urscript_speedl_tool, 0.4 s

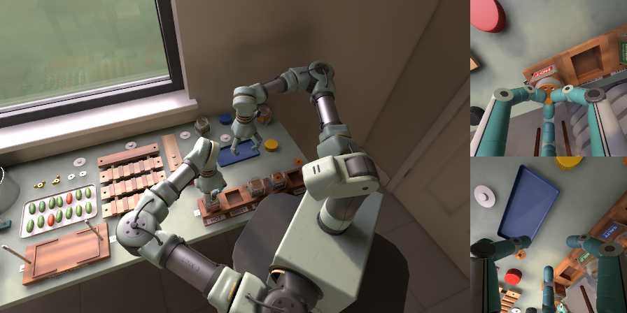R 39 808 734, 0 100 -1, 39 -1 -92, 63, tips 0 -39 142, 34 20 142, -34 20 142. L -81 840 526, 0 100 0, 89 0 45, 8, tips 0 12 132, 10 -6 132, -11 -6 132. Base. Camera 929, 1 76 65, 100 -1 0

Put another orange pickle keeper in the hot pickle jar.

speedl(in_tool([0.117, -0.130, -0.001, 0.01, 0.00, 0.63]), a=5) # right
rq_move(143) # right
set_thumb([0.000, 0.000, 0.000]) # right
set_index([0.000, 0.000, 0.000]) # right
set_middle([0.000, 0.000, 0.000]) # right
speedl(in_tool([0.000, 0.003, -0.009, 0.02, 0.01, 0.02]), a=5) # left
rq_move(225) # left
set_thumb([0.000, 0.015, 0.000]) # left
set_index([0.012, -0.007, 0.000]) # left
set_middle([-0.012, -0.007, 0.000]) # left
set_base([0.000, 0.000, 0.000])
